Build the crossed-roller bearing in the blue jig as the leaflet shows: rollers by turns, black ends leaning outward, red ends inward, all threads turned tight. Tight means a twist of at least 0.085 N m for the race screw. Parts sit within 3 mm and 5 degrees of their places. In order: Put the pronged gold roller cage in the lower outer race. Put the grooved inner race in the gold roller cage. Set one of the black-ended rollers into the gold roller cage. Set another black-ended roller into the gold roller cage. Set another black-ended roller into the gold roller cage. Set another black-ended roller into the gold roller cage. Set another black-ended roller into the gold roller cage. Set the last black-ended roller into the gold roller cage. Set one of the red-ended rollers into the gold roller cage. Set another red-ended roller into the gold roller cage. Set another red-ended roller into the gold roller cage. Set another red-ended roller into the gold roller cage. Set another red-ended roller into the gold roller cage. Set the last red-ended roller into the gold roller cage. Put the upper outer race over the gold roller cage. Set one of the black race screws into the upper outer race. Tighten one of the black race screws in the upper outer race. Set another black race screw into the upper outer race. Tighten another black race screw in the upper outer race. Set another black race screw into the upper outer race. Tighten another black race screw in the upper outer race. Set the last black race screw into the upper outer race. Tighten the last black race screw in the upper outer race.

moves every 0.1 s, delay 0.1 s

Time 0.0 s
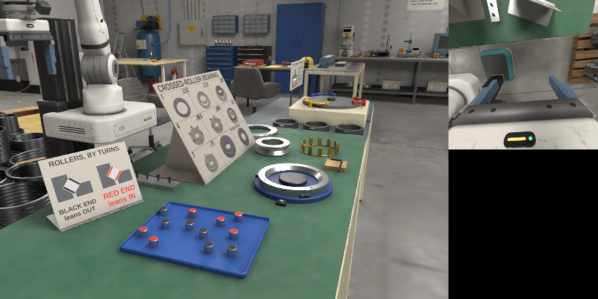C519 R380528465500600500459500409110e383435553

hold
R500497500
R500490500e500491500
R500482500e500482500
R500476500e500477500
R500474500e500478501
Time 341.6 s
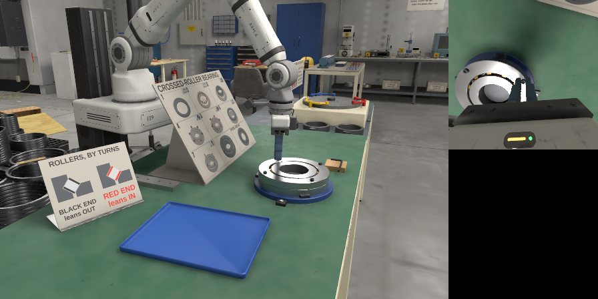C519 R538589482500600500521500598012e488456513

R500500500500502500500
R500500500500496500500
R500500500500477500500
R500499501500457500500
R500499500500447500500
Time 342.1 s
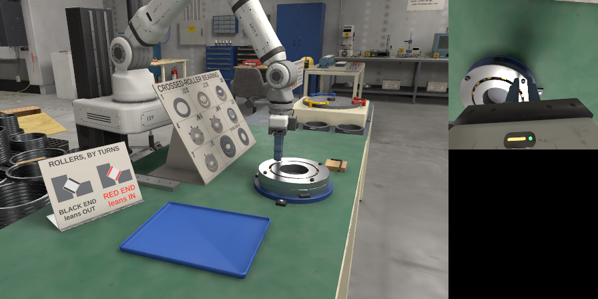C519 R538589482500600500519500598016e488456513

R500500500501445500500
R500500500501445500500
R500500500500445500500
R499499500500444499500
R499500500500444500500
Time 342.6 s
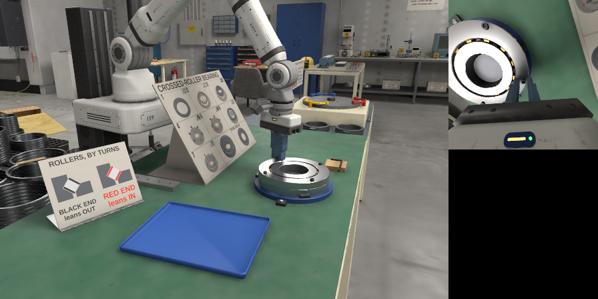C519 R538589482500600500429500570016e488456513

R500500500500445500500
R500500500500445500500
R500499500501445500500
R499499500501445500500
R500500500500445500500
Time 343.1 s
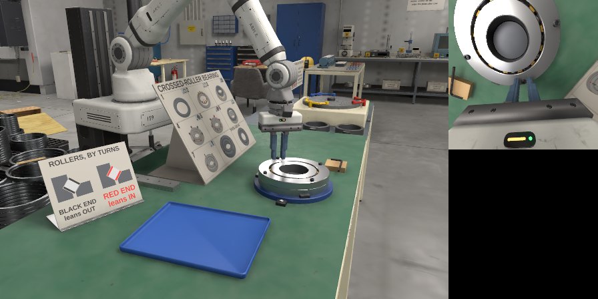C519 R538589482500600500403500477016e488456513

R500500500500445500500
R500500500500444500500
R500500500500444499500
R500500500500445500500
R500499500500445500500
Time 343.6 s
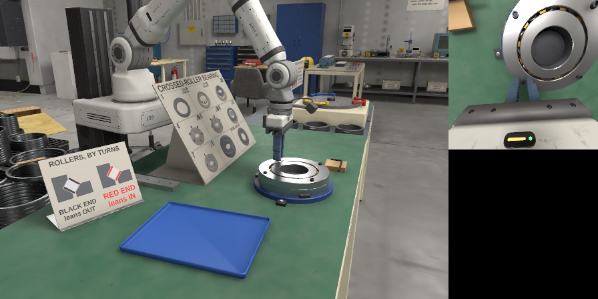C519 R538589482500600500467500405016e488456513

R500500500500445500500
R500500500500445500500
R499500500500445500500
R500500500500444500500
R500500500500445500500
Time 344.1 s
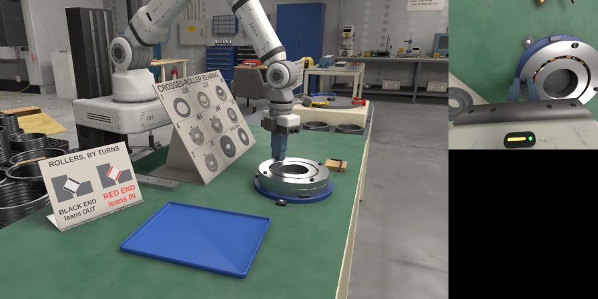C519 R538589482500600500562500422016e488456513

R500500501500445500500
R500499501501445500500
R500499500501448500500
R500500499500467499500
R500500500500487499500
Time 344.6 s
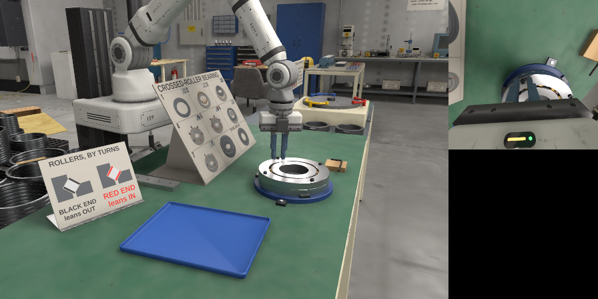C519 R538589483500600500600500509016e488457513

R499499500500498500500
R499499500500500500484
R500500500
hold
hold
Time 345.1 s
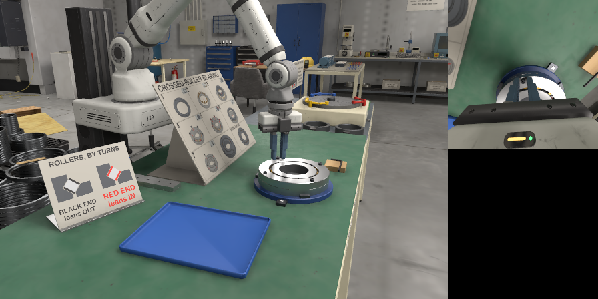C519 R538589482500600500598500520013e488456513

hold
hold
R501500500500504500500
R501500500500522500500
R501500500500542500500
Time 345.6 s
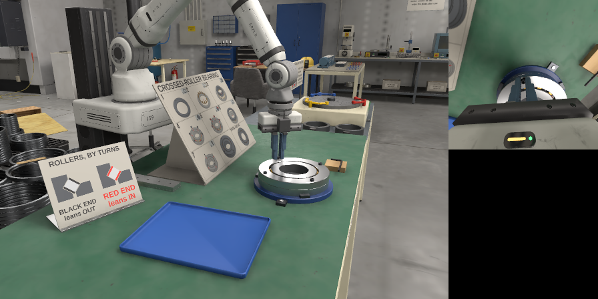C519 R537589482500600500599500515009e488456513

R501500500500553500500
R501500500500555500500
R501500500500555500500
R501500500500555500500
R501500500500555500500
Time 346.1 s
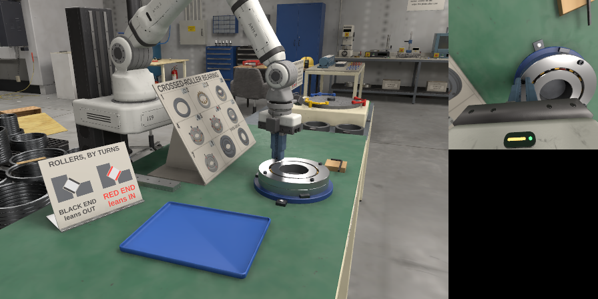C519 R537589482500600500570500429009e488456513

R501500500500555500500
R501500500500556500500
R501500500500556500500
R501500500500555500500
R501500500500555500500
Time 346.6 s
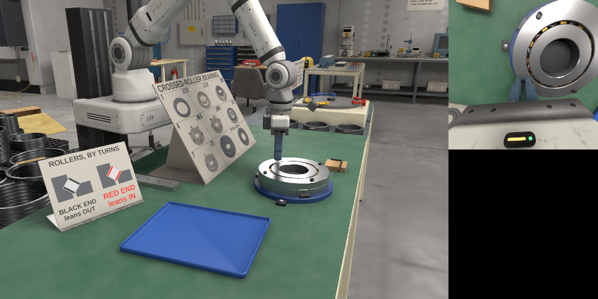C519 R537589482500600500478500402009e488456513

R501500500500555500500
R501500500500555500500
R501500500500555500500
R501500500500555500500
R501500500500555500500
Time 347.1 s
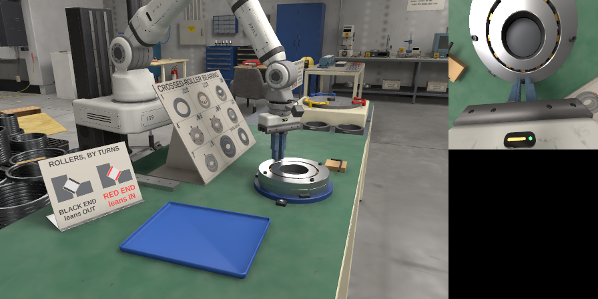C519 R537589482500600500407500464009e488456513

R501500500500555500500
R501500500500556500500
R501500500500556500500
R501500500500555500500
R501500500500555500500
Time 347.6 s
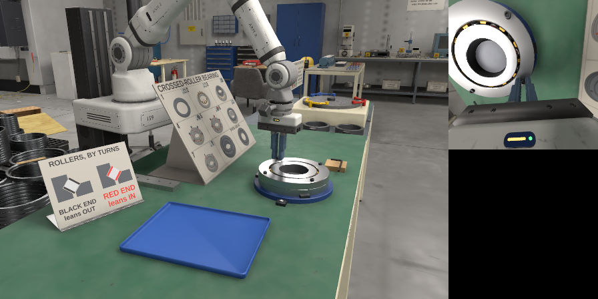C519 R538589483500600500419500559009e488456513

R500500500499555500500
R500500499499551500500
R500500500500533500500
hold
hold
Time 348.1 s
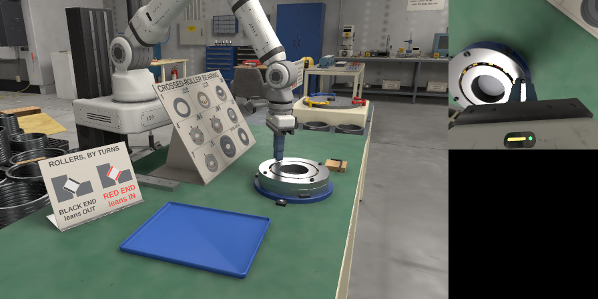C519 R538589483500600500485500599009e488456513

hold
R500500500500520500500
R500500500500536500500
R500500500500528500500
hold
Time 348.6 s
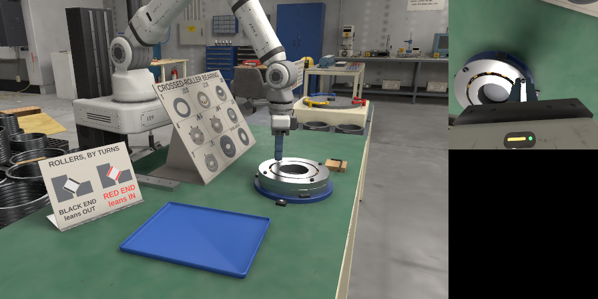C519 R538589482500600500516500599009e488456513

hold
hold
R499500500500500500513
hold
hold
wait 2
